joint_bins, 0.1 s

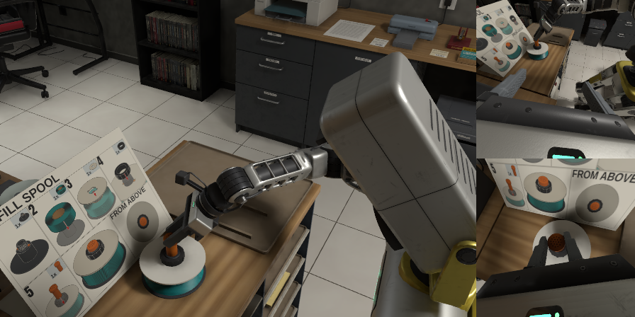R joints 66 45 -69 107 -131 63 41, 558 -132 928, 64 26 -73, 37 -93 -1, 33. L joints 6 60 26 114 -53 90 -58, 346 276 1072, 17 -88 -44, -98 -10 -18, 110. Torso joints 373. Base. Camera 143 504 1675, 30 -76 -58, -92 -38 2

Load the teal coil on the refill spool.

125 128 124 126 124 123 130 52 128 128 128 128 128 128 128 255 128 128 128 128
